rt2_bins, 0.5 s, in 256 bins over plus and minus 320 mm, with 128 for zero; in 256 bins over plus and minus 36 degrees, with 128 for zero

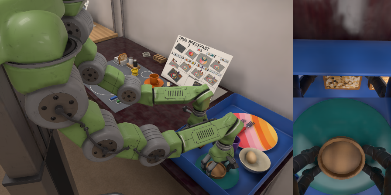R 584 -80 22, 0 0 -100, -98 -19 0, 68, tips 19 -44 147, 18 41 147, -18 42 146, -18 -44 146. L 560 120 17, 0 0 -100, 87 50 0, 70, tips 18 43 146, 18 -42 147, -18 -41 147, -18 41 147. Base. Camera 206 -591 823, 13 79 -60, 99 -16 0

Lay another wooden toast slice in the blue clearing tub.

0 128 128 128 128 128 128 91 128 123 128 128 135 128 128 135 128 128 121 128 128 128 128 128 128 128 86 128 129 128 128 127 128 128 123 129 128 133 129 128 128 128
